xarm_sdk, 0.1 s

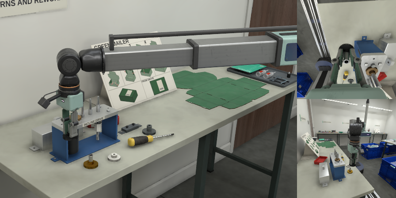R 862 -538 926, -1 0 -100, 0 -100 0, 19. Camera 1678 520 1581, -69 -62 -38, -68 73 5
arm.set_servo_cartesian([862.0, -537.9, 926.4, -179.9, 0.4, 0.1])
arm.set_gripper_position(171)

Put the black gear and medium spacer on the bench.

arm.set_servo_cartesian([872.8, -529.7, 862.4, -179.9, 0.2, 0.1])
arm.set_gripper_position(146)
